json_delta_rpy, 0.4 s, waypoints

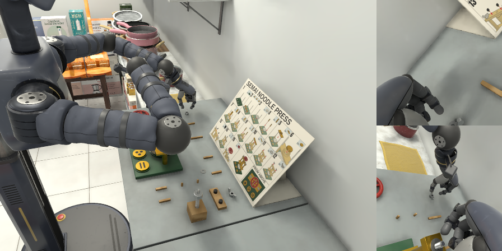R 424 32 192, 3 0 -100, 73 68 2, 19, tips 17 23 106, 17 70 107, 6 43 73, -10 40 64, -22 40 57. L 623 211 47, 0 0 -100, -93 36 0, 15, tips 15 -25 124, 15 -68 126, 6 -43 75, -10 -40 66, -21 -39 60. Base. Camera 224 -850 726, 29 76 -57, 94 -34 4

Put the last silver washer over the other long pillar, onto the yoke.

{"right": {"position": {"x": 30.7, "y": -53.7, "z": 13.1}, "rotation": {"roll": 0.0, "pitch": 0.5, "yaw": 1.4}, "thumb": {"thumb_x": 0.1, "thumb_y": 0.0, "thumb_z": 0.0}, "index": {"index_x": -0.3, "index_y": 0.0, "index_z": -0.1}, "middle": {"middle_x": 0.0, "middle_y": 0.0, "middle_z": 0.1}, "ring": {"ring_x": 0.0, "ring_y": 0.0, "ring_z": 1.4}, "little": {"little_x": 0.6, "little_y": 0.0, "little_z": 1.0}}, "left": {"position": {"x": -0.1, "y": 0.0, "z": 0.3}, "thumb": {"thumb_x": -0.2, "thumb_y": 0.1, "thumb_z": -0.1}, "index": {"index_x": -0.3, "index_y": 0.2, "index_z": 0.0}, "middle": {"middle_x": -0.2, "middle_y": 0.0, "middle_z": 0.1}, "ring": {"ring_x": -0.1, "ring_y": -0.3, "ring_z": -0.6}, "little": {"little_x": 0.4, "little_y": -0.1, "little_z": -0.5}}}
